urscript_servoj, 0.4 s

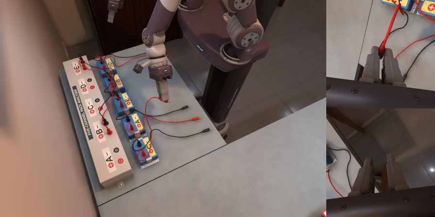R joints 33 20 29 107 -142 -5 -46, 415 -406 159, 31 -14 -94, -41 -91 0, 25. L joints -18 26 13 119 122 -45 72, 399 220 201, 10 59 -80, 11 -81 -58, 11. Torso joints 791. Base. Camera 615 655 870, -24 -49 -84, -90 43 0
servoj([0.5798, 0.3454, 0.5077, 1.8662, -2.4870, -0.0940, -0.8015]) # right
rq_move(188) # right
servoj([-0.3079, 0.4516, 0.2340, 2.0722, 2.1348, -0.7796, 1.2617]) # left
rq_move(225) # left
set_torso([0.791])
set_base([0.000, 0.000, 0.0000])

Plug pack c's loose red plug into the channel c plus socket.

servoj([0.5802, 0.3446, 0.5090, 1.8648, -2.4862, -0.0954, -0.8026]) # right
servoj([-0.4885, 0.4796, 0.2733, 1.9257, 1.9275, -0.7817, 1.6586]) # left
rq_move(255) # left
set_base([0.000, 0.000, -0.0002])
